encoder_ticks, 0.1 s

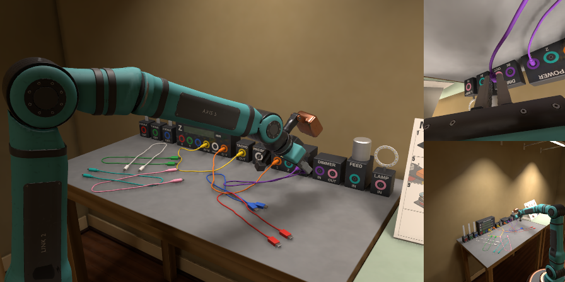R joints 2 3 109 -3 23 4, 823 -31 84, 70 -4 -71, 6 100 0, 10. Camera 23 -783 561, 50 80 -34, 84 -54 -3
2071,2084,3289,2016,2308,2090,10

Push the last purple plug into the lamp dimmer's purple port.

2100,2112,3262,2315,2338,1691,0
